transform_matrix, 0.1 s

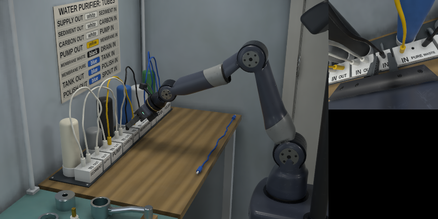R 676 26 881, 72 0 -69, 0 -100 0, 26. Base. Camera -53 1498 1526, 35 -87 -34, -93 -37 0
matrix: 0.692 -0.001 0.722 0.676 0.001 -1.000 -0.002 0.026 0.722 0.003 -0.692 0.881; gripper: 0.026
base: 0.000 0.000 0.000

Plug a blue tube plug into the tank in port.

matrix: 0.700 0.013 0.714 0.637 0.021 -1.000 -0.003 0.012 0.714 0.018 -0.700 0.893
